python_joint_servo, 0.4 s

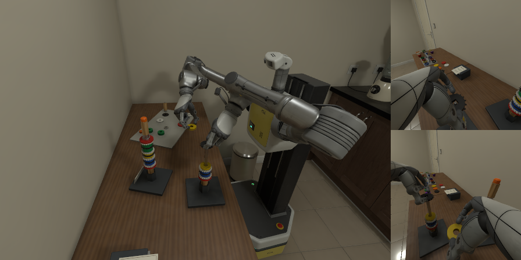R joints 103 54 -73 121 95 -44 67, 518 86 262, -32 39 -87, 77 63 0, 22, tips 15 24 123, 17 77 124, 7 49 67, -11 47 60. L joints 115 81 -78 129 -99 101 -38, 501 248 276, 45 -21 -87, -43 -90 0, 27, tips 15 -20 123, 17 -79 124, 7 -49 67, -11 -47 60. Torso joints 563. Base. Camera 691 834 710, -21 -83 -52, -97 23 2
right.servo_j([1.793, 0.938, -1.275, 2.113, 1.666, -0.770, 1.176])
right.gripper.move(0.022)
right.move_thumb(0.015, 0.024, 0.123)
right.move_index(0.017, 0.077, 0.124)
right.move_middle(0.007, 0.049, 0.067)
right.move_ring(-0.011, 0.047, 0.060)
left.servo_j([2.008, 1.415, -1.368, 2.253, -1.732, 1.767, -0.671])
left.gripper.move(0.027)
left.move_thumb(0.015, -0.020, 0.123)
left.move_index(0.017, -0.079, 0.124)
left.move_middle(0.007, -0.049, 0.067)
left.move_ring(-0.011, -0.047, 0.060)
torso.move(0.563)
base.move(0.000, 0.000, 0.000)

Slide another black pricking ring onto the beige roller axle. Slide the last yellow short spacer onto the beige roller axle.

right.gripper.move(0.007)
right.move_thumb(0.014, 0.031, 0.121)
right.move_index(0.018, 0.069, 0.121)
left.servo_j([1.964, 1.405, -1.381, 2.294, -1.772, 1.749, -0.618])
left.gripper.move(0.012)
left.move_thumb(0.016, -0.033, 0.120)
left.move_index(0.019, -0.065, 0.119)
